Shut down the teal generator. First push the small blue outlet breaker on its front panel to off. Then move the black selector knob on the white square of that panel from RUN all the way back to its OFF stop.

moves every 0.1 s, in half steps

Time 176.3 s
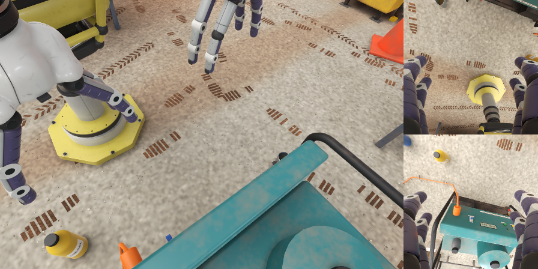C556 R443598309500600500562500579202t529383735i529616735m471616735r471384735e329533286 L524597399500600500438500421202t529617735i529383735m471383735r471617735e519534515

hold
Rt500512505i500494503m500494503r500506503
Rt500558516i500470511m500470511r500530511
Rt500608510i500436516m500436516r500564516
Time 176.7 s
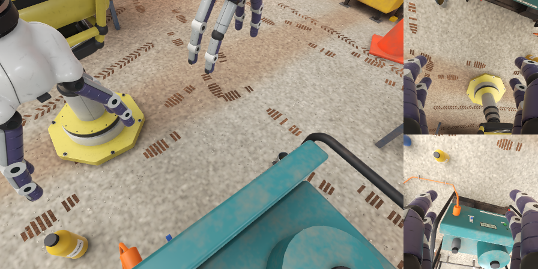C556 R443598309500600500562500579148t529424748i529598742m471598742r471402742e329533286 L524597399500600500438500421202t529617735i529383735m471383735r471617735e519534515

Rt500638482i500419511m500419511r500581511
Rt500614462i500431503m500431503r500569503
Rt500561469i500461498m500461498r500539498
Ri500488500m500489499r500511499
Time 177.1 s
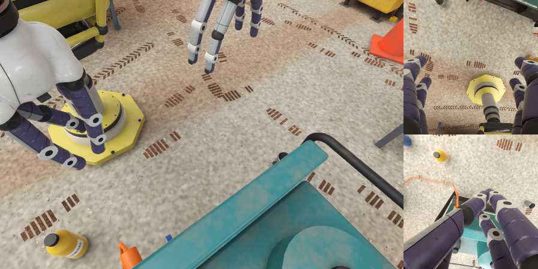C556 R443598309500600500562500579000t529532733i529549752m471521750r471479750e329533286 L524597399500600500438500421202t529617735i529383735m471383735r471617735e519534515

Rt498527481i500480498m500498498r500502498
Rt492510491i500455482m500492486r500508486
Rt482486500i500460457m500489459r500511459
Rt475466504i500467432m500500435r500500435
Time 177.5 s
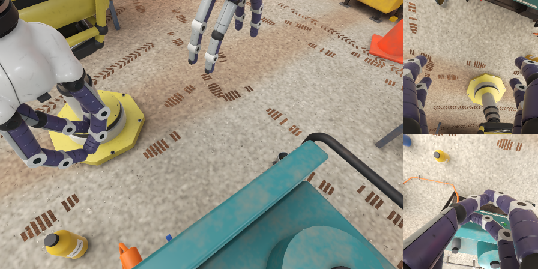C556 R443598309500600500562500579000t516528730i529540735m471510721r471490721e329533286 L524597399500600500438500421202t529617735i529383735m471383735r471617735e519534515

Rt479465506i500475436m500502446r500498446
Rt493485500i500494458m500506471r500494471
Rt496494498i500506487m500505488r500495488
Rt497498499i500503495
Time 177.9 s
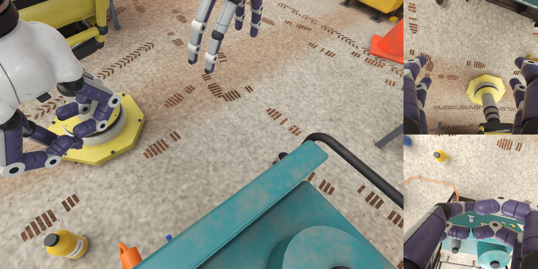C556 R443598309500600500562500579000t501499733i529519676m471517676r471483676e329533286 L524597399500600500438500421202t529617735i529383735m471383735r471617735e519534515

Rt498499500i500501498m500502495r500498495 Lt500499500i500501500m500501500r500499500
R504506500497498499500t500502499i500499498r500499498 L505508497495500503500t500488500i500512500m500512500r500488500
R512518500489494497500 L511522491488500507500
R522530502482490497500t500501500 L523542487479500512500t500490500i500511500m500511500r500489500
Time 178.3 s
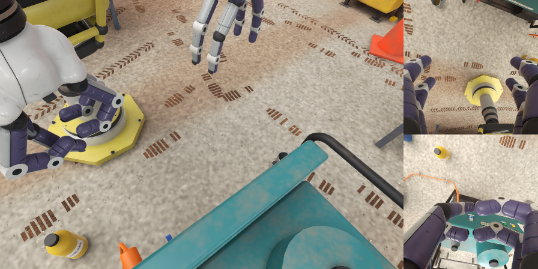C556 R445600309501600495560503580000t501500733i529519674m471518673r471482673e330533287 L525600397497600495438494422184t529605735i529395735m471395735r471605735e520536517

R528540505475484493500 L530556480469498518500t500494500i500511500m500511500r500489500
R532544504471482494500t500500501i500499500 L534562478465494523500t500495500i500511500m500511500r500489500
R532546503470482492500t500500502i500499499 L534562478466492524500t500494500i500511500m500511500r500489500e537580569
R532546500473484493500 L534560478467490523500t500493500i500511500m500511500r500489500e530578566
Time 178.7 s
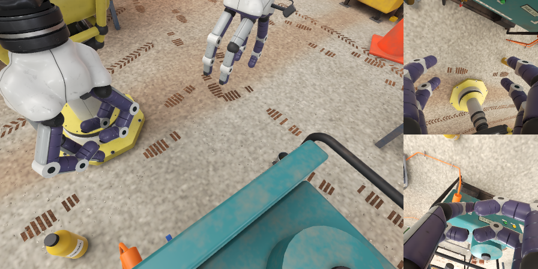C556 R452610308507597476550518585000t500500734i529518673m471518673r471482673e334531289 L531612391483595473444468423162t529597735i529409735m471409735r471591735e528551528

R532548500472484491500 L533560477465486524500t500492500i500511500m500511500r500489500e528582565
R533548502472482491500 L533562477468484525500t500492500i500511500m500511500r500489500e524582558
R531548501470482492500 L533560477469482527500t500491500i500511500m500511500r500489500e520582555
R531548501470482492500 L531556478471480526500t500491500i500511500m500511500r500489500e515574554
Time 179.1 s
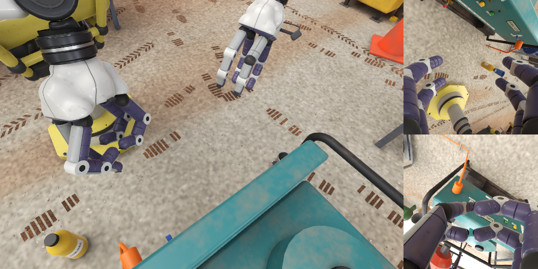C556 R459620307515589458541533585000t500500735i529518673m471518673r471482673e339530292 L537624385471583452461444427136t529585735i529423735m471423735r471577735e533567538

R530548499472482491500 L530556480473478525500t500491500i500511500m500511500r500488500e513576550
R532548500472482491500 L528554477473476525500t500491500i500511500m500511500r500488500e508572551
R531550498473482493500 L527554478474474524500t500491500i500512500m500512500r500488500
R530552497473482493500e535504517 L525552479476472523500t500490500i500512500m500512500r500488500
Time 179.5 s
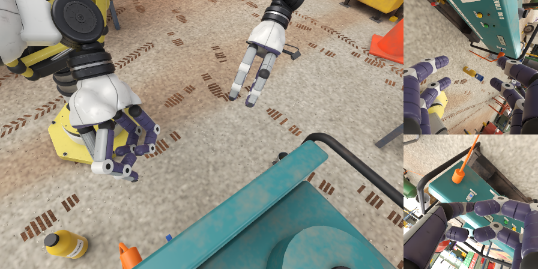C556 R466630306526578443532549581000t500500735i529518673m471518673r471482673e347530296 L543635379467568434485427433110t529573735i529438735m471437735r471562735e535581547

R529548498472482491500e536502519 L525546479476472523500t500490500i500512500m500512500r500488500
R529548498473482493500e539504519 L526544481478472522500t500489500i500512500m500512500r500488500
R529554495473482493500 L524550482478470522500t500488500i500512500m500512500r500488500
R530550492473482493500e545532506 L520546479477470520500t500488500i500513500m500513500r500488500
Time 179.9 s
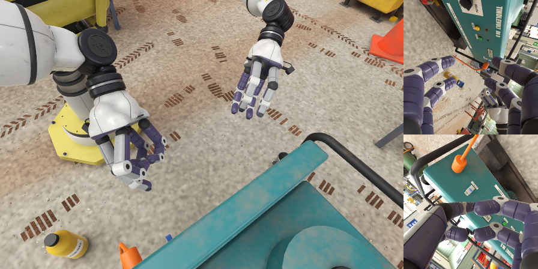C556 R473639304537563432525564573000t500500735i529518673m471518673r471482673e355532300 L548644374472552419510418444080t529558735i529452735m471452735r471547735e536592553

R530548492472482491500e545554490 L521542481479468519500t500488500i500513500m500513500r500487500
R528548489475484493500e538566478 L519540480480472518500t500487500i500513500m500513500r500487500
R524540489477484492500e532570475 L513532483483474514500t500487500i500513500m500513500r500487500
R517530490481488495500e522564474 L512524489485478511500t500487500i500513500m500513500r500487500
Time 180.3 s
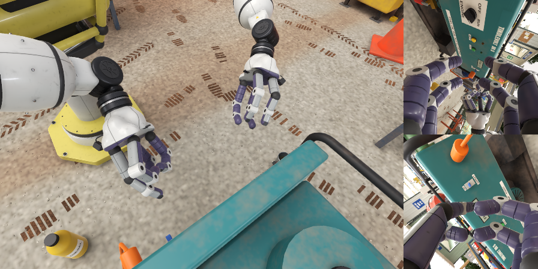C556 R479647302548549427521575563000t500500735i529518673m471518673r471482673e363543297 L552651370483539409529414458047t529541735i529469735m471469735r471531735e535601558

R510524490485492495500e511550475 L508516491489484509500t500487500i500506500m500506500r500494500
R508514493491494496500e505530485 L506512494494490506500t500487500i500505500m500505500r500495500
Re501512493 Lt500498499i500504499m500504499r500497499
Lt500494497i500514496m500514496r500487496
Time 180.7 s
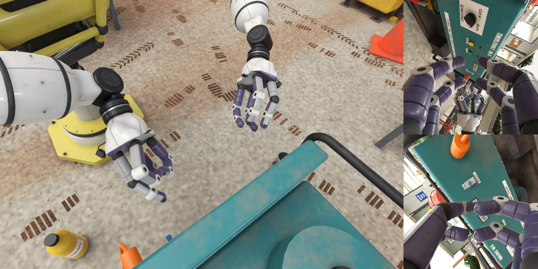C556 R481649301551544426520578560000t500500735i529518673m471518673r471482673e365551294 L553652368488535407535414463028t529530734i529477734m471477734r471524734e534604559

Lt500495500i500501500m500501500r500499500
L500502500t500492499i500507498m500507498r500493498
Lt500488496i500514494m500514494r500485494
R501502495 L502504499498498501500t500500501i500495501m500495501r500504501
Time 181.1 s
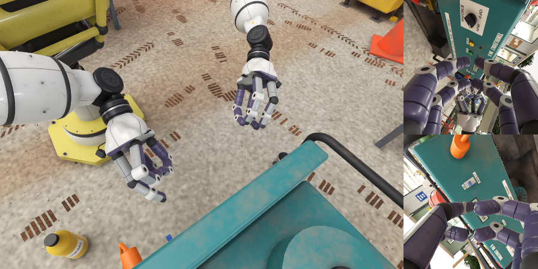C556 R481650301551544426520578560000t500500735i529518673m471518673r471482673e365551294 L553653368488535407535414463002t529518731i529490730m471489730r471511730e534604559

R502506476e486526476 L503510494496492505500
R506510455e475550457 L505520488491484508500
R509516435 L507528480485476511500
R514516428 L510536478483470514500
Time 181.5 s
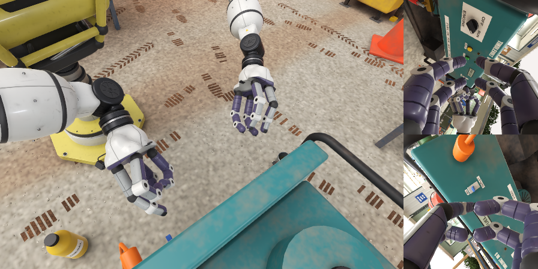C556 R482652290550544426520578560000t500500735i529518673m471518673r471482673e361558287 L555657365498528404544414474021t529523735i529477734m471477734r471523734e534608559

R518518430 L511534475483468514500
R517520437e484514484 L511534475482466513500
R514524455 L510534473480466514500
R510528473 L510534473479464512500
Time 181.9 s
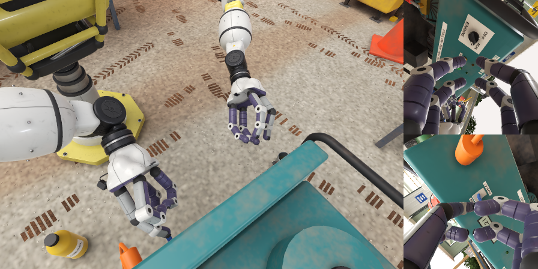C556 R486657279550544426520578560000t500500735i529518673m471518673r471482673e358561284 L558664360519516403557418497021t529524735i529476734m471476734r471523734e535618556

R506532490 L510532473481464511500
R501526497 L508526470481464511500
R498524501 L510524469481464511500
R498528501 L510522469482466508500
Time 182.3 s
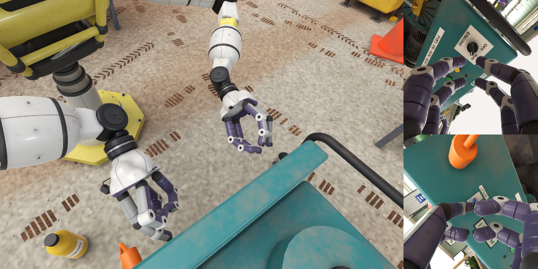C556 R486661278551543426521578559000t499497736i529518673m471518673r471482673e359565283 L562668354542506409561424522022t529524735i529476734m471476734r471523734e535630546

R498532501t501502499 L508520470483468507500
R499532498501500502500e502530492 L507514475487472505500e499544434
R499528498t502509497e497536486 L505506481490478503500
R498522497t502511496e494534485 L505504485492484502500
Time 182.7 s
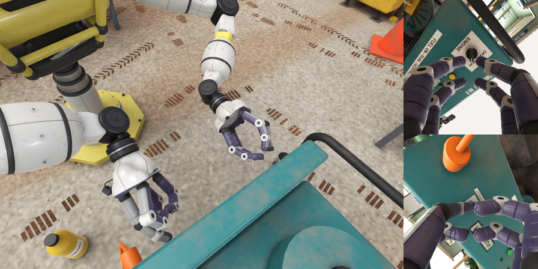C556 R486665279551544426520578559000t499496736i529518673m471518673r471482673e360570281 L564671350557501417558429539022t529524735i529476734m471476734r471523734e535640533

Rt502511496e494522490
R500510500t502509497 L501504497
hold
hold
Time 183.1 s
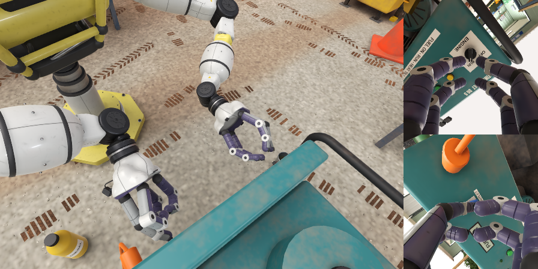C556 R486665278551543425520578559000t500503733i529518673m471518673r471482673e359573280 L564671349558500419557429541022t529524735i529476734m471476734r471523734e534642530

R494496517 L507504489
R488484535t501502499 L516500475
R482466554t500498501e511474515 L522500467
R478458563t499496502e513470518 L525500467t500495500i500504500m500504500r500496500
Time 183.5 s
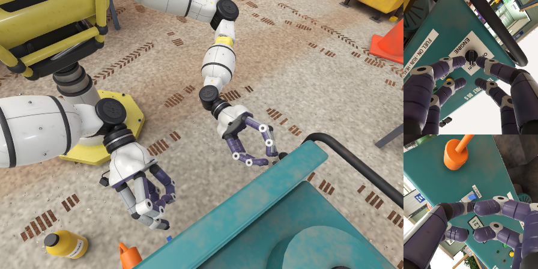C556 R483661287551544426520578560000t501504733i529518673m471518673r471482673e360571281 L568671344558500419557429541021t529523735i529476734m471476734r471523734e534642526

R479458567t499496502e516472521 L519500473
R478462563e516472521 L514500480t500494500i500505500m500505500r500496500
R481468552 L509500488t500495500i500505500m500505500r500496500
R489474536 L503498494t500499499i500505500m500505500r500496500
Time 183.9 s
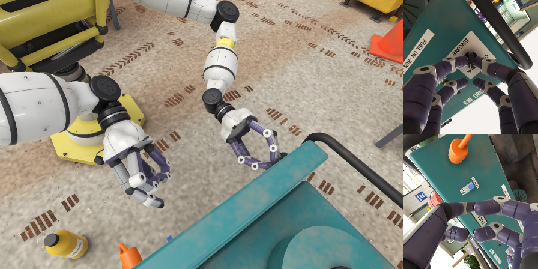C556 R479653299551544426520578560000t500501735i529518673m471518673r471482673e362565285 L570671340558499419557429542009t529517735i529482735m471482734r471518734e534643522

R495490519 L501504497i500505500m500505500r500496500
Li500499500m500505500r500496500
Lm500505500r500496500
L500498500t500499500m500505500r500496500
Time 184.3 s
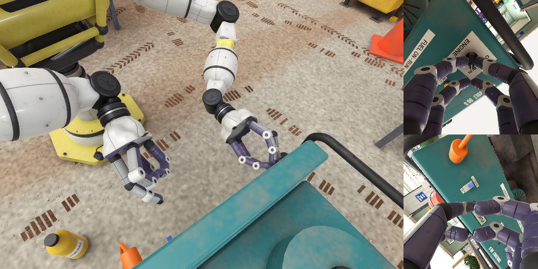C556 R478653300551544426520578560000t500501735i529518673m471518673r471482673e363564285 L571671340558500419557429541011t529519734i529483735m471488735r471513734e534643522

Lt500500501r500495500
L500500500t500494498i500509497m500507497r500493497
Lt500485493i500523490m500521489r500480489
L500500500498498504500t500477488i500533483m500533481r500468482
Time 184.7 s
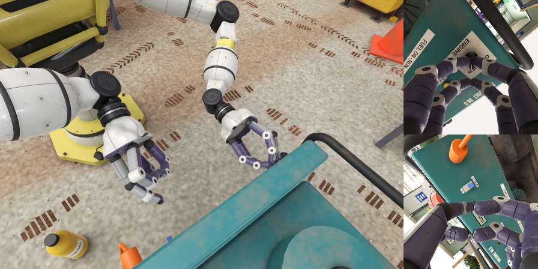C556 R478653300551544426520578560000t500501735i529518673m471518673r471482673e363564286 L571671340558500419557429542005t529517734i529486733m471491734r471510733e534642522

L501498502493498511500t500476488i500534482m500534480r500467481
L503496505483500523500m500534481r500467482
L507494508472500536500e493522516
L510494510463500551500e489532520
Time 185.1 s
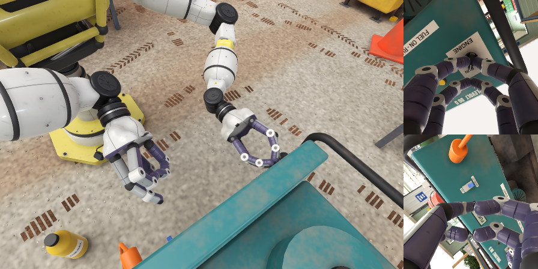C556 R478653300551544426520578560000t500501735i529518673m471518673r471482673e363564285 L572670341559500419570449551004t528516733i529486733m471491733r471510733e533645523

L511494512453500563500e483544523
L515496514448500571500e478554526
L516500516445500573500e473560525
L516504516445500573500e469564522
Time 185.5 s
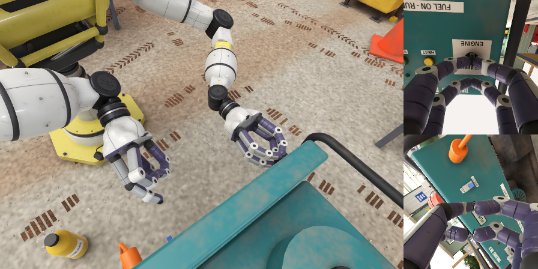C556 R478653300551544426520578560000t500501735i529518673m471518673r471482673e363564285 L575669343559501419581511558004t528516733i529486733m471491733r471510733e530655528

L516508516447500572500e467566519
L515510514452498564500e467564514
L512512514455498558500e467560510
L509514511462498547500
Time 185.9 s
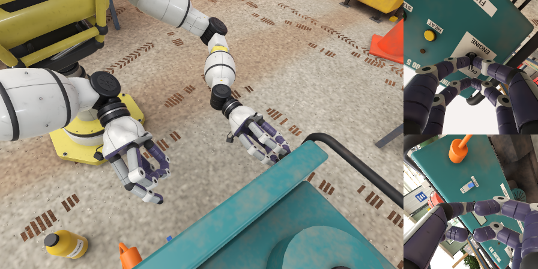C556 R478653300551544426520578560000t500501735i529518673m471518673r471482673e363564285 L578670345559500419563563546004t529516733i529486733m471491733r471510733e523667531

L508512509470500540500
L504512507477500529500
L503510505482498522500
L500508504489498513500
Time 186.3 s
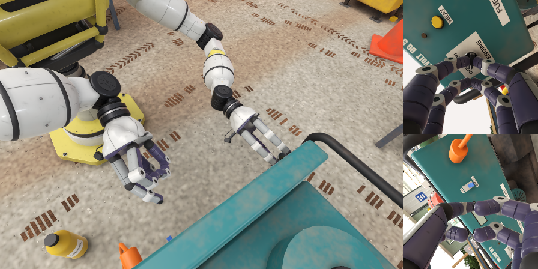C556 R478653300551544426520578560000t500501735i529518673m471518673r471482673e363564285 L579672346559500419547581534004t529516733i529486733m471491733r471510733e518675532

L500506504
hold
L499504503501500502500
hold
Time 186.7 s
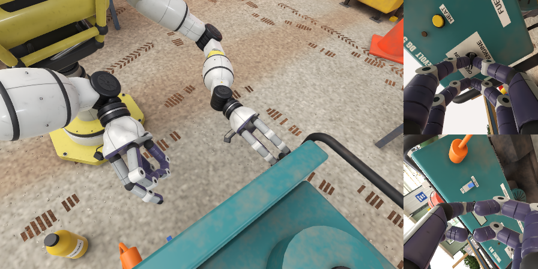C556 R478653300551544426520578560000t500501735i529518673m471518673r471482673e363564286 L579672346559500419546582534004t528516733i529486733m471491733r471510733e517676531

Li499534482
Lt501479491i499531485m500531484r500470485
L499504505t501491496i499515494m500514494r500486494
L497504506t500501500i500499500m500499500r500501500
L489504518t500503500i500498500m500498500r500502500
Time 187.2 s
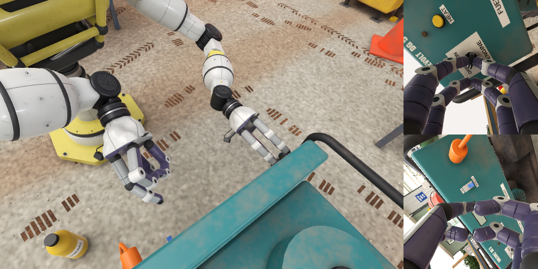C556 R478653300551544426520578560000t500501735i529518673m471518673r471482673e363564286 L579672347559500419546582534008t528517734i529483734m471489734r471512734e517676532

L480502530t500500499i500502499m500501499r500499499
L466502549t500501500i500501499m500500499r500500499e496494553
L452500564t500510500i500490500m500486500r500513500e492492571
L442500579t501523501i500477501m500473501r500526501e486494584
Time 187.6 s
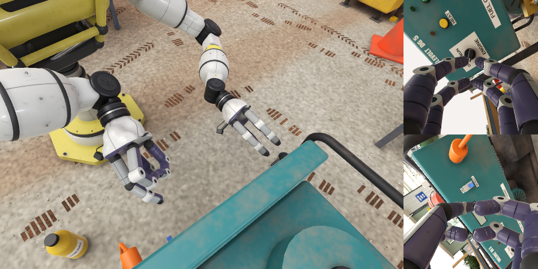C556 R478653300551544426520578560000t500501735i529518673m471518673r471482673e363564285 L571672359559501419546582534020t529525734i529479733m471481733r471519733e516675542

L442500579t501530501i500467501m500464501r500535501e483496583
L449500568t501535501i500463501m500462501r500538501e484496569
L460500551t500536500i500462500m500462500r500538500e486496552
L478498526t500537500i500462500m500462500r500538500e491498528
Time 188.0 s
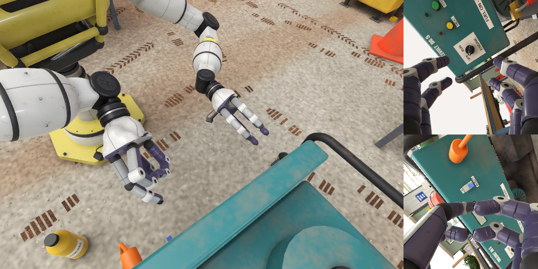C556 R478653300551544426520578560000t500501735i529518673m471518673r471482673e363564285 L561672372559501419546582534113t529571735i529432735m471433735r471567735e514674557

L493498511t500538500i500462500m500462500r500538500
Lt500535500i500463500m500467500r500537500
Lt500525499i500470499m500475500r500531499
Lm500481499r500518499
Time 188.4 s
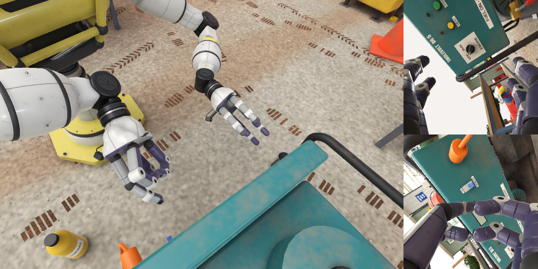C556 R478653300551544426520578560000t500501735i529518673m471518673r471482673e363564286 L561672372559500419546582534202t529614735i529386735m471391735r471614735e513674558

hold
Rt502490503i500502509m500502509r500498509 Lt500502500
Rt508458511i500520540m500521540r500479540 Lt500501500
Rt517423509i500560559m500561559r500439559
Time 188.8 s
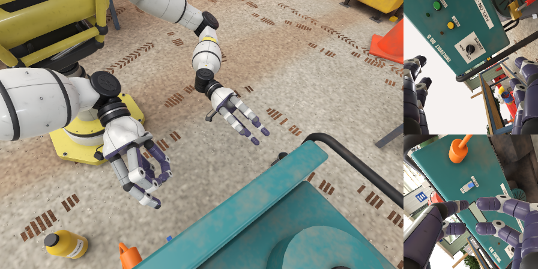C556 R478653300551544426520578560035t506470744i529531704m471530704r471469704e363564286 L561672372559500419546582534202t529617734i529383734m471383735r471617734e513674558

Rt523410498i500586545m500587545r500413545
Rt519431489r500434518
Rm500531501
Rt504486495i500515498m500514498r500486498
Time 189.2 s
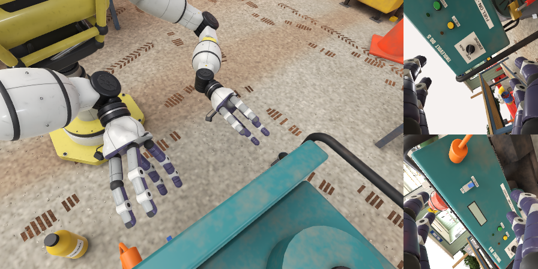C556 R478653300551544426520578560197t528386736i529609736m471609736r471391736e363564286 L561672372559500419546582534202t529617734i529383734m471383735r471617734e513674558

Rm500509499
Rt501498499
hold
hold
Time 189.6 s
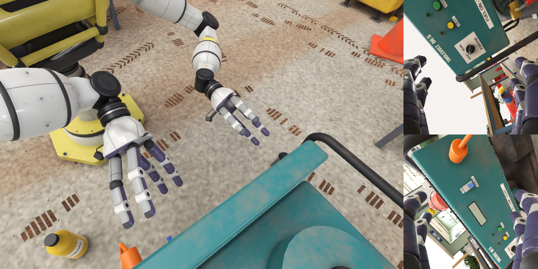C556 R478653300551544426520578560202t530383734i529617734m471617735r471383735e363564286 L561672372559500419546582534202t529617734i529383734m471383735r471617734e513674558

hold
hold
hold
hold
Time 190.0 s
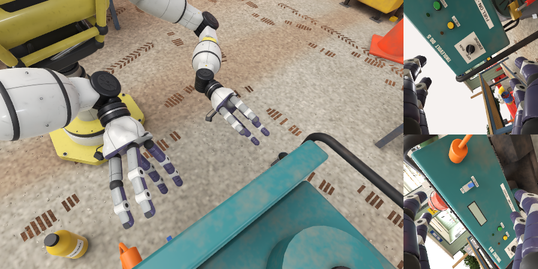C556 R478653300551544426520578560202t530383734i529617734m471617735r471383735e363564286 L561672372559500419546582534202t529617734i529383734m471383735r471617734e513674558

hold
hold
hold
hold
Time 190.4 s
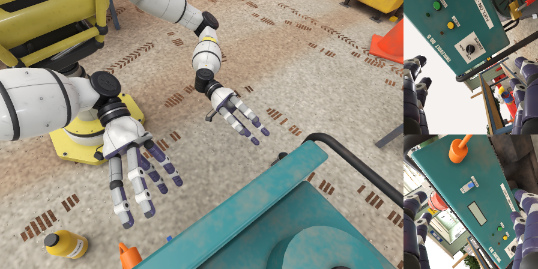C556 R478653300551544426520578560202t530383734i529617734m471617735r471383735e363564286 L561672372559500419546582534202t529617734i529383734m471383735r471617734e513674558

done
